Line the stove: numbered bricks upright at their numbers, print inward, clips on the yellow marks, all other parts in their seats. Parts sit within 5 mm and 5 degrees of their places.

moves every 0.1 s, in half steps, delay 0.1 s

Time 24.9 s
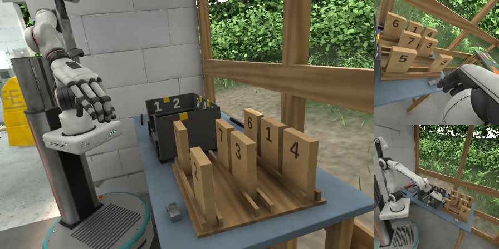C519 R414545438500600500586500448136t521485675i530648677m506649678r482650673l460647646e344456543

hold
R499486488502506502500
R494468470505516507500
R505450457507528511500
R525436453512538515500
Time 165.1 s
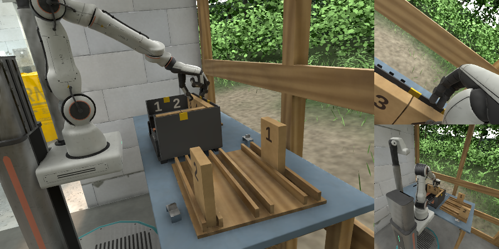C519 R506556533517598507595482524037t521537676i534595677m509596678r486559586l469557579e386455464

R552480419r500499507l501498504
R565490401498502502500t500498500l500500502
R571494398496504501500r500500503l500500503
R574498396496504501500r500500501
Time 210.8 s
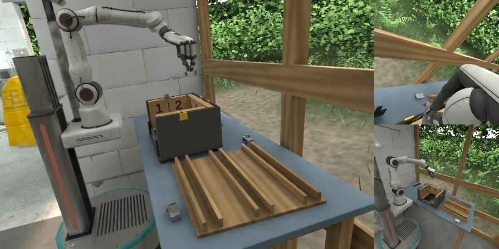C519 R502524548513599494588486454000t521556675i524574678m509564589r486561580l469559572e358455556

R515514433499468494500
R513522443501472494500
R510528449501476494500
R509532455501478494500
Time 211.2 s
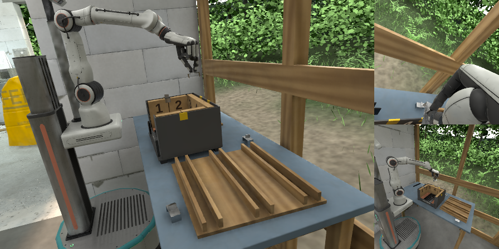C519 R504528535516599498596484477000t521556675i524574678m509564589r486561580l469559572e360455557

R510538461501478496500
R510542463501478496500
R510544463501476496500
R510550465501474496500
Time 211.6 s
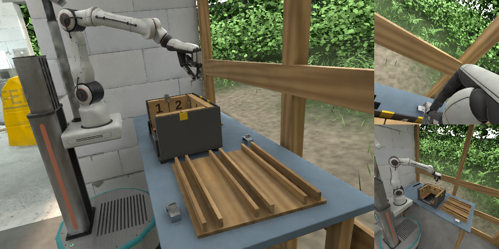C519 R507536527519598501598481494000t521556675i524574678m509564589r486561580l469559572e368455554

R509554467501474496500
R509548471501478496500
R507538479500482498500
R502522490500490498500
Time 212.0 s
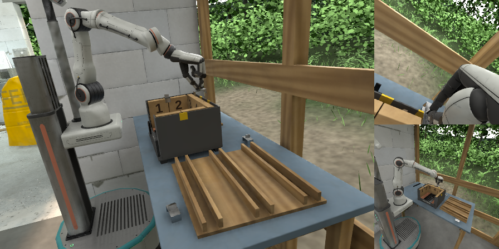C519 R509547520520598505597479512000t521556675i524574678m509564589r486561580l469559572e378457549

R498506498
Rt506531487i505469485
hold
hold
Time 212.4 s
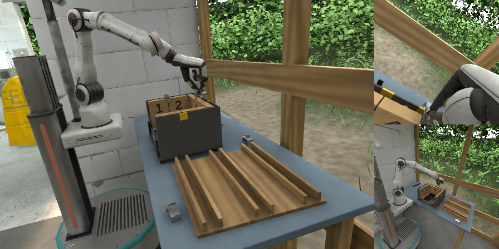C519 R509549519521598506597479515000t521556675i524574678m509564589r486561580l469559572e378457549

hold
hold
R498500502
hold
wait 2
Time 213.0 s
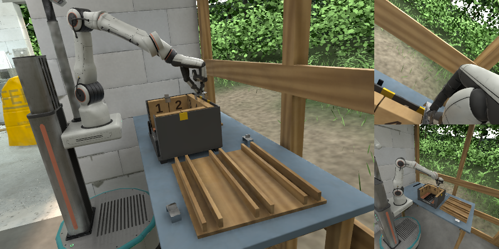C519 R509550520521598506597479515000t521557675i524575678m509564589r486561580l469559572e378457549

R498498502503502492500
R498500502504504485500
R498508500
R498516500501502496500
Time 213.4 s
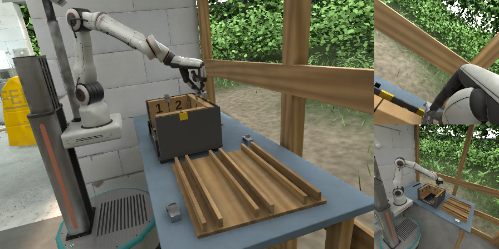C519 R509550520527596507595472513000t521557675i524575678m509564589r486561580l469559572e377456549

R500520500
R500518502
R506508503500500502500
R512502504499500506500
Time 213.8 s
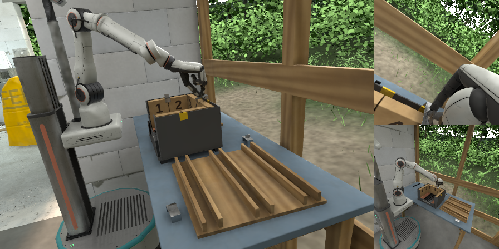C519 R510554520527596507595472512000t521557675i524575678m509564589r486561580l469559572e379457548

R515502506496498514500
R517504507492498523500
R514512502492500525500
R508520501495502517500
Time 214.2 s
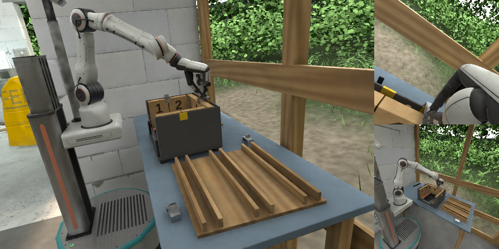C519 R513556521512599503598487514000t521557675i524575678m509564589r486561580l469559572e385458547

R502520500496502510500
R500508500497500504500
hold
hold
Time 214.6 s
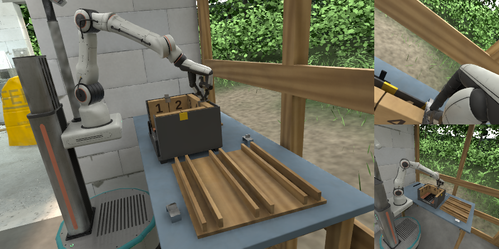C519 R513559521508600502599492513000t521557675i524575678m509564589r486561580l469559572e387459546

Rt505522491i504477490
R498496500t501506498i501493498
Rt499499500i498501500
R498494502t498499500
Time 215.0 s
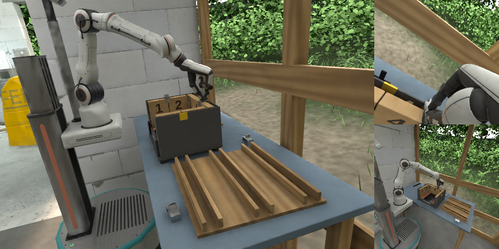C519 R513559521508600502599492513000t522555676i525576678m509564589r486561580l469559572e387459546

R498488502t500499500i499502500
R498478500t500498499i499502499
R498468500t500494500i498507499m500500503r500499502l500499502
R503462496500504500500i498507500m500498507r500496505l501498505
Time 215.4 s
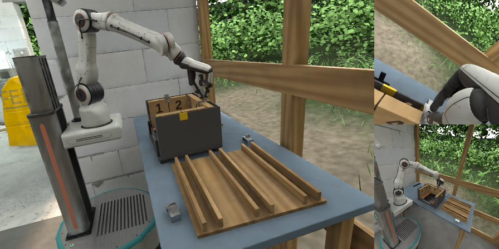C519 R513555521508600502599492513000t521552675i524579677m509564589r486561580l469559573e386458547

R530464476502520500500t500496501m500496508r500497509l502496506
R562470455506538503500m500500507l501498507
R578480443506548503500m500501506r500500504
R579486446504550501500m499501506r500500503l500500505
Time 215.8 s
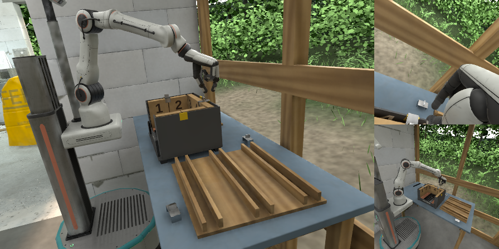C519 R524548512507600504599494489004t521548676i522584678m509562599r486558589l469556581e393461545

R576502455504548501500i500501500m499500503r500500503l501500503
R573520463504548499500m500500503r500500503l501500502
R563540476502548498500m500500503r500500503l501500501
R555552484503546496500
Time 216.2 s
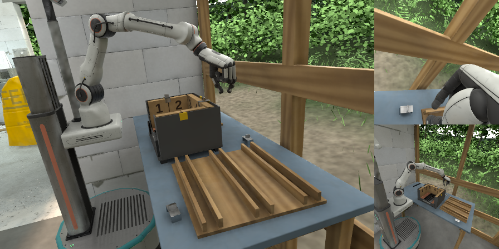C519 R540552504507600506588497453004t521548676i523585678m509562604r486557593l470556584e407468542

R548564493503546496500
R541572498503548496500
R538580504503550496500
R537588508503554496500
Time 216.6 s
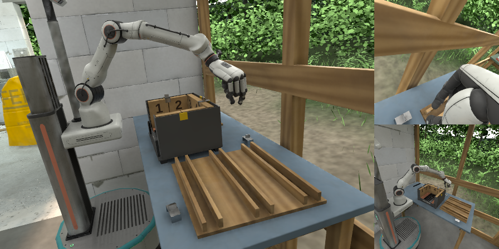C519 R550568503511599507566498425004t521548676i523585678m509562605r486557594l470556584e420477543

R537602512503558496500
R536610516503556496500
R528600517503548496500
R520582515501538496500
